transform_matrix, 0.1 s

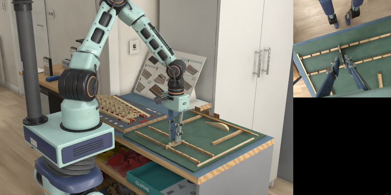R 403 -101 55, 0 0 -100, 0 100 0, 21. Base. Camera -592 -1081 701, 62 72 -33, 76 -65 -1
matrix: -1.000 0.001 -0.001 0.403 0.001 1.000 -0.002 -0.101 0.001 -0.002 -1.000 0.055; gripper: 0.021
base: 0.000 0.000 0.000

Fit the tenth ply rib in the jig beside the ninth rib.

matrix: -1.000 0.001 0.000 0.403 0.001 1.000 -0.002 -0.101 0.000 -0.002 -1.000 0.042
